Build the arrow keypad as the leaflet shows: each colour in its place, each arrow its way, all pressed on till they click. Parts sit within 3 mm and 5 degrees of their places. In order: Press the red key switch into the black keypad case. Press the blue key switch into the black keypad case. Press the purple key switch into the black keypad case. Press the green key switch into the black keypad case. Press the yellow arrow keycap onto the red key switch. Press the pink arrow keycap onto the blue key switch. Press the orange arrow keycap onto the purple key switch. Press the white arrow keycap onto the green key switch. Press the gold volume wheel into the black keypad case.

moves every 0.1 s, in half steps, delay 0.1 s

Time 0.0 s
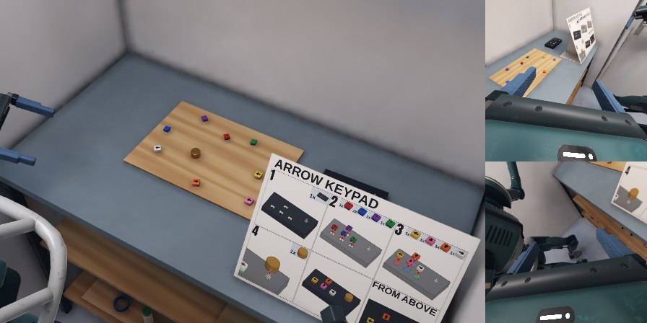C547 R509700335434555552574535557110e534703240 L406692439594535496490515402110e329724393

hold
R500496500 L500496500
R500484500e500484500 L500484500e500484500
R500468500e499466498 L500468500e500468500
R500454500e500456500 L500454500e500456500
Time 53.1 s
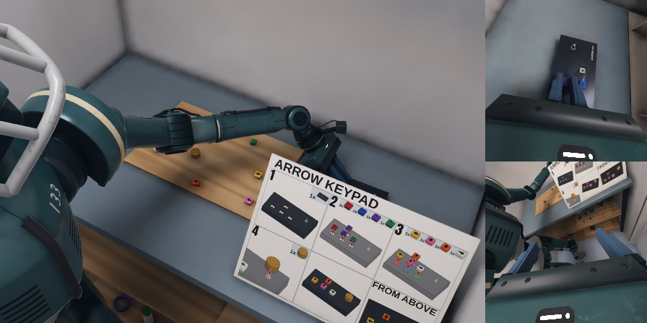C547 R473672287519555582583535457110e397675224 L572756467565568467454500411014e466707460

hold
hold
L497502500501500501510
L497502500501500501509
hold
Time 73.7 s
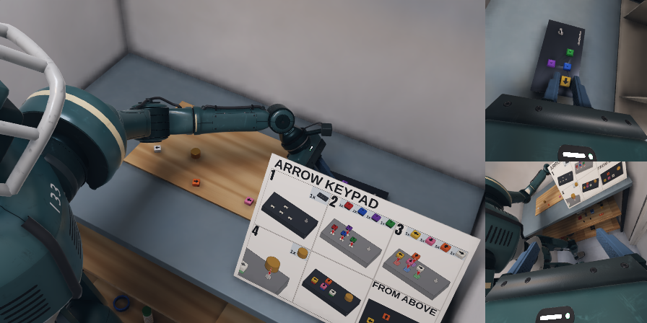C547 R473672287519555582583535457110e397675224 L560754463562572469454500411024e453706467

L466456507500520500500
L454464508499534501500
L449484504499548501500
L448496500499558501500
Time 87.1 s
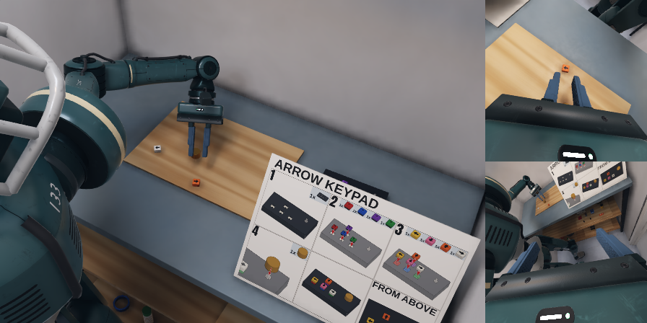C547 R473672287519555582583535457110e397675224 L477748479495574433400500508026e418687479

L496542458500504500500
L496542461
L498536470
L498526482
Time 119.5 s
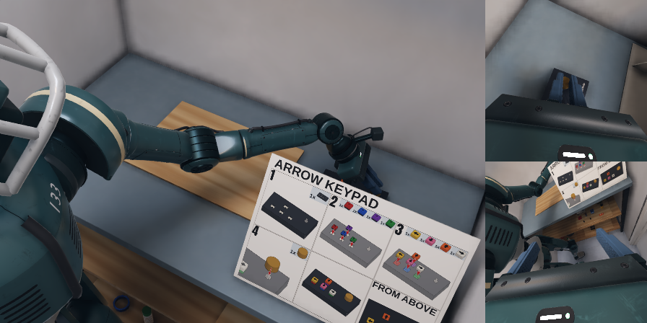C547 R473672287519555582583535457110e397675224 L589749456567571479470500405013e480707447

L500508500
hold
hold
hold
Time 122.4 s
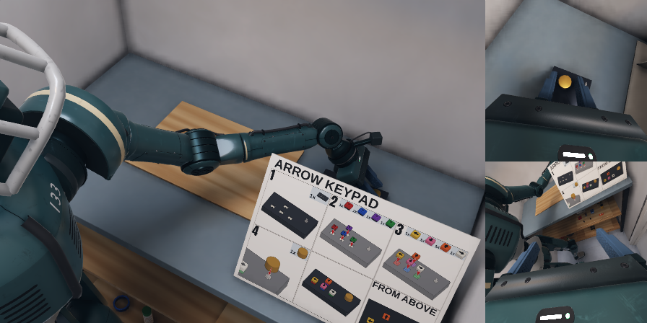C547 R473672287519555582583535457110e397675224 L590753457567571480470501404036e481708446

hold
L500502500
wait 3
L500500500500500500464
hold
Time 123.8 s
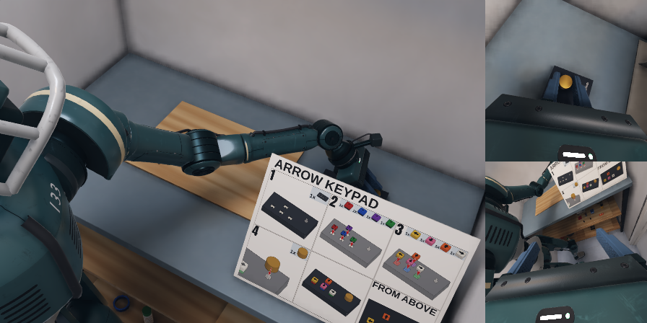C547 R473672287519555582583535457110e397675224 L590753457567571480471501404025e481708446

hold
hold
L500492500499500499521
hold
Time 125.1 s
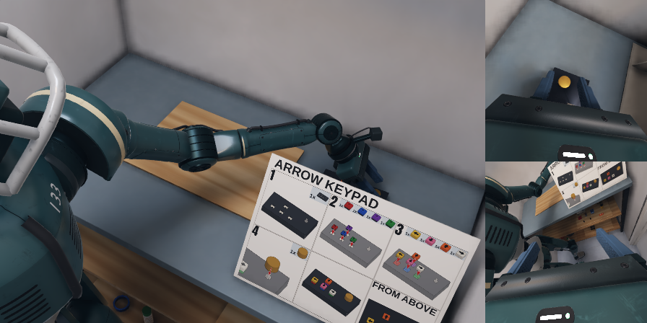C547 R473672287519555582583535457110e397675224 L588748457567571479471500404046e478708449

L409456530
L406458530
L405458528
L403460530
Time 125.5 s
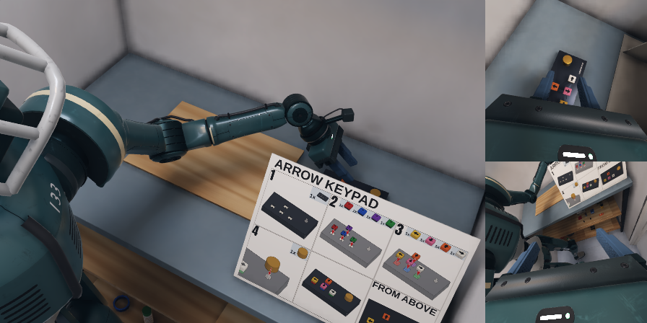C547 R473672287519555582583535457110e397675224 L569739463567571479471500404046e460712459

L402460531
L413464528
L426470523
L447478516
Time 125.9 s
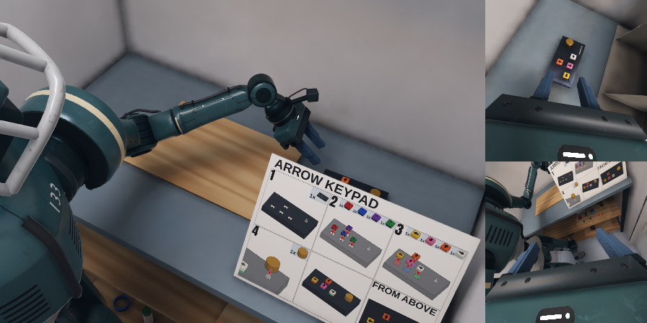C547 R473672287519555582583535457110e397675224 L549731469567571480471500404046e443713463

L468488511e473496505
L483494506e486496506
hold
hold
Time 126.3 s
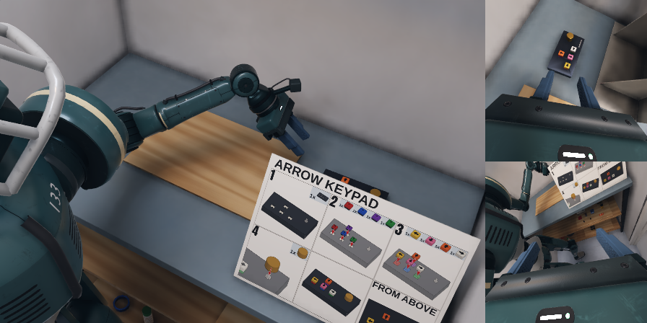C547 R473672287519555582583535457110e397675224 L541727472567571479470500404046e436713464

hold
hold
hold
hold
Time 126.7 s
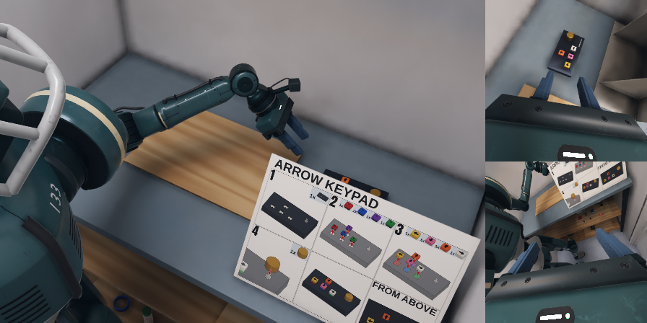C547 R473672287519555582583535457110e397675224 L541727472567571479470500404046e436713464

hold
hold
hold
hold
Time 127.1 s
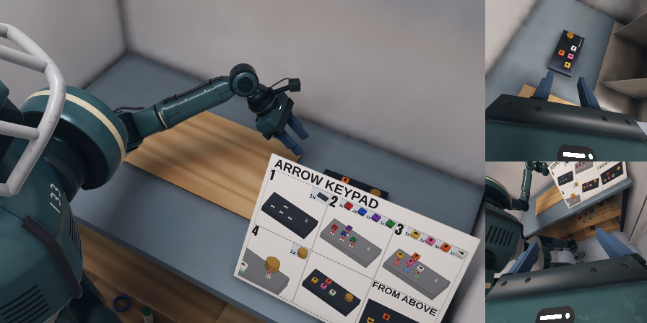C547 R473672287519555582583535457110e397675224 L541727472567571479470500404046e436713464

done
